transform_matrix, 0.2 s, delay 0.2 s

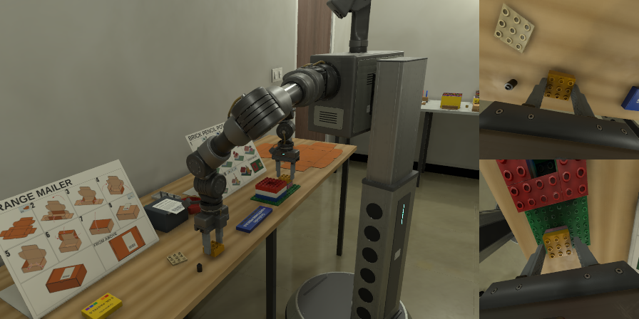R 304 89 58, 0 0 -100, 97 24 0, 55. L 135 639 27, 0 0 -100, 19 -98 0, 46. Base. Camera -630 1228 633, 69 -64 -32, -69 -73 -3
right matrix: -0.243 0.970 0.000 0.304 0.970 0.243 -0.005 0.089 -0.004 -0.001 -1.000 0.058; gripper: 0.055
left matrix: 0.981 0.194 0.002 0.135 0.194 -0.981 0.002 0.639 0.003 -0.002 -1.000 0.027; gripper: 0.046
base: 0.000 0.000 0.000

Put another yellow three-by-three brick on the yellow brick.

right matrix: -0.144 0.990 0.004 0.323 0.990 0.144 -0.001 0.061 -0.001 0.003 -1.000 0.126
left matrix: 0.981 0.194 0.001 0.147 0.194 -0.981 0.003 0.622 0.002 -0.003 -1.000 0.098; gripper: 0.036
